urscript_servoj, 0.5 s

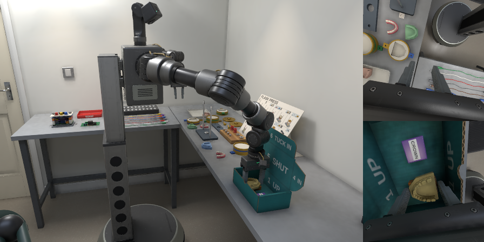R joints 85 61 -123 87 -53 -1 27, 453 -517 35, 0 0 -100, -100 -1 0, 66. L joints 104 73 -109 135 -75 4 62, 349 379 212, 0 -17 -99, -100 0 0, 40. Torso joints 812. Base. Camera -80 -1344 624, 24 92 -32, 97 -25 0
servoj([1.4808, 1.0568, -2.1416, 1.5243, -0.9231, -0.0162, 0.4670]) # right
rq_move(103) # right
servoj([1.8138, 1.2730, -1.8959, 2.3589, -1.3028, 0.0649, 1.0760]) # left
rq_move(162) # left
set_torso([0.812])
set_base([0.000, 0.000, 0.0000])

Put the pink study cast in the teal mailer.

servoj([1.5400, 1.0725, -2.1546, 1.5597, -0.9623, -0.0091, 0.4808]) # right
servoj([1.8088, 1.2746, -1.8984, 2.3581, -1.2987, 0.0589, 1.0725]) # left
set_torso([0.814])
set_base([0.000, 0.000, 0.0001])
